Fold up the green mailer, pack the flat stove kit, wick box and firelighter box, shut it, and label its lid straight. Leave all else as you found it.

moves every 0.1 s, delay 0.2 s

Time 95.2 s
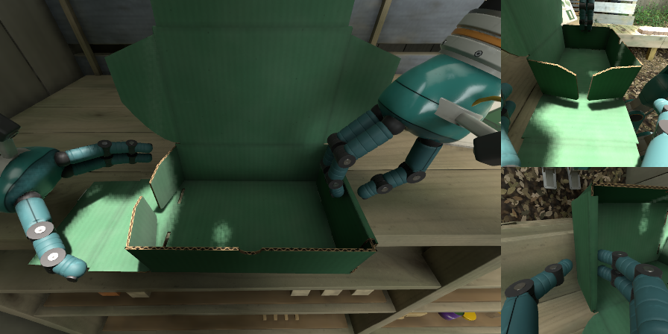C542 R534548295467594500406467500030t500476645i512523646m488523646e619495258 L459554294594535500500500400126t500593634i512409635m488408635e397534220 E500542

R504485501
R510492500
R510501500
R506509500
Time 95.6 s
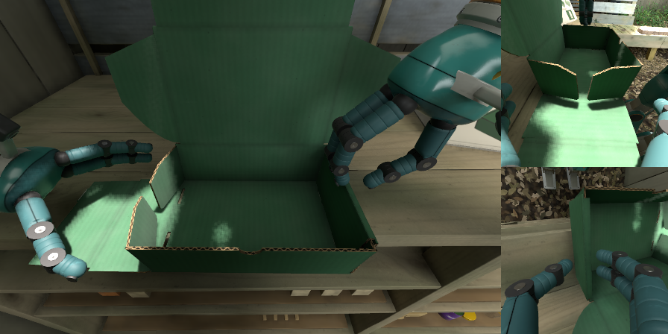C542 R535543295467594501406467501030t500476645i512523646m488523646e619493259 L459554294594535500500500400126t500593634i512409635m488408635e397534220 E500542

R503514500
R501514500
R501513499
Rm500500501
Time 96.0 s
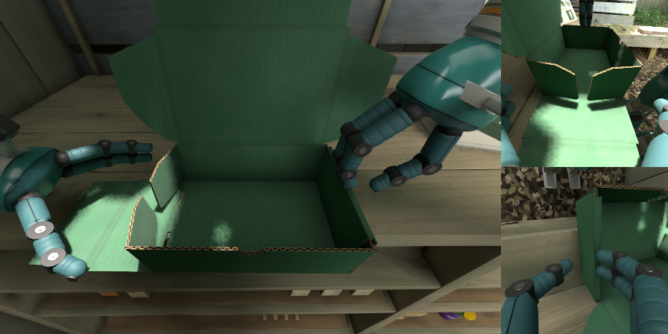C542 R537545295466594501406466500030t500476645i512523646m488523646e621493257 L459554294594535500500500400126t500593634i512409635m488408635e397534220 E500542

Ri500499502m500500502
Ri500499502
R500510499t500494500i500506502m500506502 L499499500t500496503i500504503m500504503
R498501500500500496500t500487500i500514502m500515502 L495499491504498499500t500488508i500511508m500512508
R493492501501500495500i500516502m500517502 L490499480508497497500t500489508i500511508m500512508
